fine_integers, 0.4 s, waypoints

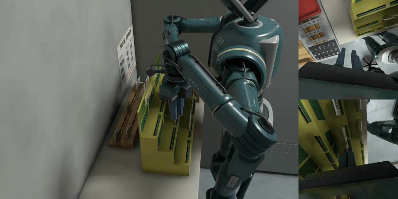R 283 95 181, -2 10 -99, -100 -9 1, 2. L 221 383 350, 0 0 -100, -43 -90 0, 20. Base. Camera 68 1135 922, 25 -79 -56, -96 -27 -6
28276,9506,18054,-22660,20752,1252,174,22146,38258,34979,-30635,6951,13,1974,0,0,0

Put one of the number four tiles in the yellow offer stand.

28277,9304,17317,-22557,20925,1261,0,22153,38223,34948,-30635,6951,13,1974,12,19,0
